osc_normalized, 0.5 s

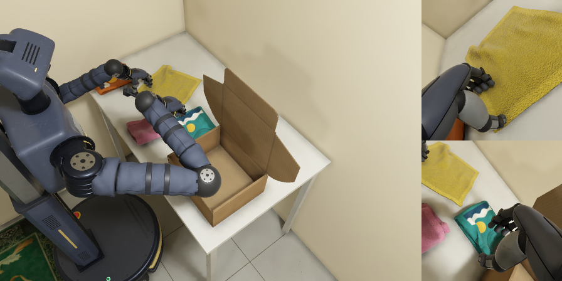R 422 -51 953, 0 0 -100, 93 38 0, 50, tips 15 14 124, 21 79 125, 4 79 125, -12 80 122, -27 82 109. L 470 287 797, 1 0 -100, -97 -24 -1, 58, tips 16 -11 124, 21 -84 125, 4 -83 125, -12 -83 122, -28 -86 109. Base. Camera 79 -804 1933, 34 48 -81, 81 -58 0

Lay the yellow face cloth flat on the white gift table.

[0.000, 0.000, 0.000, 0.000, 0.000, 0.000, -0.06, 0.000, 0.000, 0.000, 0.000, 0.000, 0.000, 0.000, 0.000, 0.000, 0.000, 0.000, 0.000, 0.000, 0.000, 0.000, -0.103, 0.084, -0.004, 0.000, 0.000, 0.000, -0.21, 0.000, 0.000, 0.000, 0.007, 0.003, 0.006, 0.000, 0.000, 0.000, 0.000, 0.000, 0.000, 0.000, 0.000, 0.000, 0.000, 0.000, 0.000]
